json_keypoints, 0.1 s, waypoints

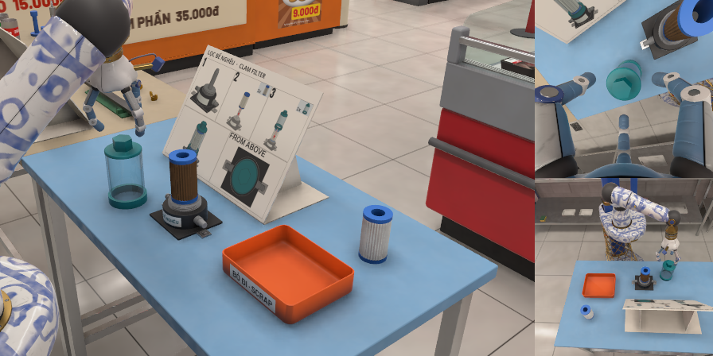R 573 109 998, 21 1 -98, -96 -18 -21, 89, tips 0 -52 146, 45 26 146, -45 26 146. Base. Camera -310 -701 1498, 78 41 -48, 48 -88 2
{"arm": {"points": [547.9, 108.2, 1115.5, 625.4, 119.4, 1009.6, 521.3, 99.4, 986.8], "thumb": [0.0, -52.3, 146.2], "index": [45.2, 26.0, 146.4], "middle": [-45.3, 26.2, 146.4]}, "base": [0.0, 0.0, 0.000]}

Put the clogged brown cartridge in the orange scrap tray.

{"arm": {"points": [534.1, 86.3, 1116.6, 618.2, 95.1, 1016.2, 517.1, 79.1, 986.6], "thumb": [0.0, -53.3, 146.1], "index": [46.2, 27.0, 146.4], "middle": [-46.3, 26.2, 146.4]}, "base": [0.1, 0.1, 0.000]}
